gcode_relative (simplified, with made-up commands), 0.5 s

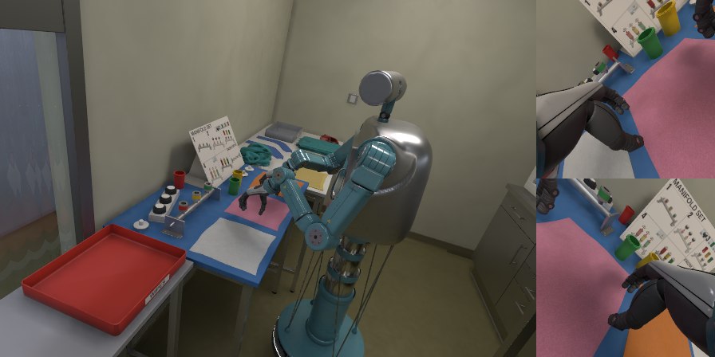R 430 -109 49, 0 0 -100, 100 -5 0, 57, tips 15 11 124, 21 83 125, 4 83 125. L 441 109 51, 0 0 -100, -100 5 0, 57, tips 15 -11 124, 21 -83 126, 4 -83 125. Base. Camera 148 1208 724, 20 -89 -41, -94 -30 17

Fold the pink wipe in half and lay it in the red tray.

T1 G91 G1 X0.3 Y1.4 Z-8.8 A0.1 B-0.1 C-0.3 S57.4
T2 G91 G1 X-0.5 Y-13.9 Z-11.7
